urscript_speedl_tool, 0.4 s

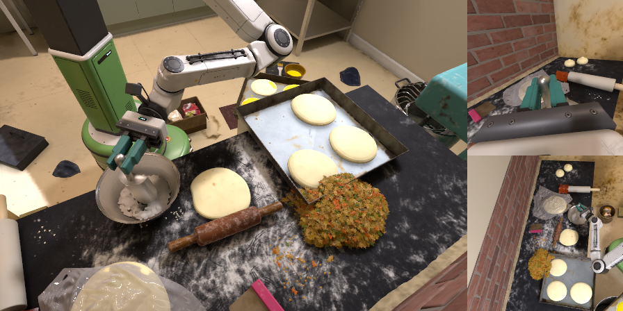R -214 451 302, -30 5 -95, -95 0 30, 21. Camera 653, 3 80 59, 100 -4 0

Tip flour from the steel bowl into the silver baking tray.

speedl(in_tool([-0.042, 0.000, 0.110, -0.01, -0.72, 0.00]), a=5)
rq_move(255)
